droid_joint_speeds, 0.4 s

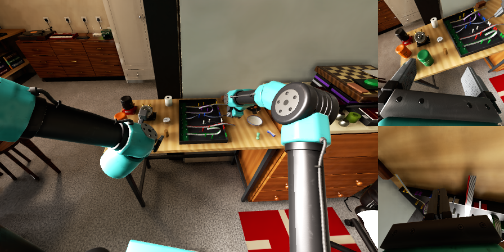R joints -10 55 77 -18 29 99, 815 -123 895, 37 24 -90, -90 -15 -41, 2. L joints -20 3 146 48 -41 109, 433 226 1071, 89 3 -46, -15 -92 -36, 94. Camera 51 12 1505, 71 11 -69, 15 -99 0

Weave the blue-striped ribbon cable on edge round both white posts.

[-0.12, -0.08, 0.10, -0.30, 0.53, 0.81, 1.00, 0.00, 0.00, 0.00, 0.00, 0.00, 0.00, 0.00]
